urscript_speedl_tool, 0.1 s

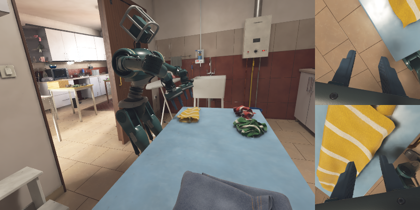R 124 291 1029, 34 94 4, -88 33 -34, 38. L 249 293 1304, 23 97 -6, -92 20 -35, 38. Base. Camera 1172, -2 25 97, 100 8 0

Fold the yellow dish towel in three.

speedl(in_tool([0.022, 0.021, 0.007, 0.13, 0.23, 0.52]), a=5) # right
rq_move(166) # right
speedl(in_tool([0.055, 0.055, 0.005, 0.19, 0.13, 0.57]), a=5) # left
rq_move(166) # left
set_base([0.000, 0.000, 0.00])
